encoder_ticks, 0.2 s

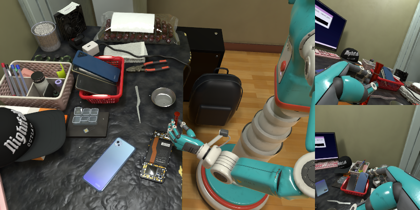R joints 84 44 -37 90 -89 71 -128, 423 -94 344, -5 79 -61, 99 10 5, 63, tips 10 -8 81, 14 69 82, 3 70 83, -8 70 80, -19 69 68. L joints -11 73 -28 100 63 45 70, 333 238 102, 56 -83 -9, -81 -51 -28, 6, tips 13 -26 81, 13 -43 84, 2 -41 84, -8 -38 80, -14 -26 40. Torso joints 298. Camera 300 585 632, 15 -59 -80, -96 -27 2
3003,2551,1623,3076,1037,2861,590,63,10,-8,81,14,69,82,3,70,83,-8,70,80,-19,69,68,1922,2875,1730,3191,2762,2556,2849,6,13,-26,81,13,-43,84,2,-41,84,-8,-38,80,-14,-26,40,298

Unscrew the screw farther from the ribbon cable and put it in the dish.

3003,2552,1623,3078,1037,2861,591,63,10,-8,81,14,69,82,3,70,83,-8,70,80,-19,69,68,2051,2876,1630,3075,2539,2605,3090,0,11,-39,75,13,-32,81,3,-35,81,-8,-38,80,-14,-26,40,298
